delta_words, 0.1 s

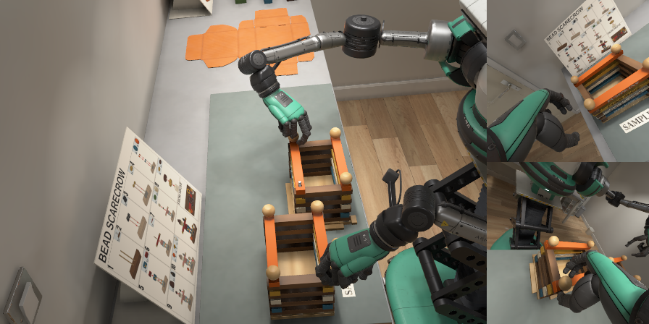R 48 875 1058, 1 100 0, 76 -1 -65, 36, tips 15 21 124, 24 73 125, 6 73 126, -10 40 66, -21 39 60. L 117 836 585, 0 100 1, 100 0 2, 44, tips 15 -17 125, 24 -76 125, 6 -77 125, -10 -40 66, -22 -39 59. Base. Camera 1886, -6 67 74, 100 10 0

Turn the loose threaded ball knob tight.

R right 0 tipaway 1 cw 2 close 9t500505500i500496500m500495500r500500500l500500500 L right 0t500501500i500500500m500500500r500500500l500500500
